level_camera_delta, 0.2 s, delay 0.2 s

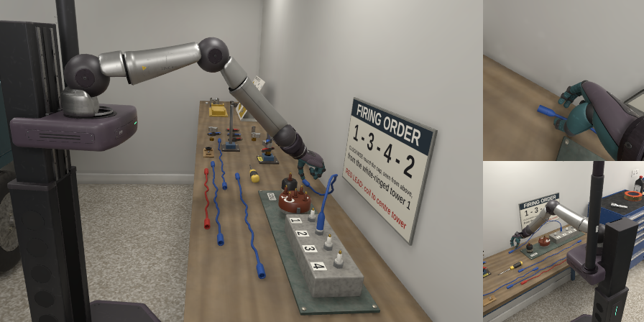R 275 475 1264, 6 95 32, 97 -12 19, 30, tips 15 24 125, 24 69 125, 6 69 125, -10 41 66, -21 39 59. Base. Camera 1329, 1 32 95, 100 -5 0

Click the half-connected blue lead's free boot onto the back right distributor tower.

R502537522507496497490t500506500i500495500m500496500r500500500l499500500 B500500500
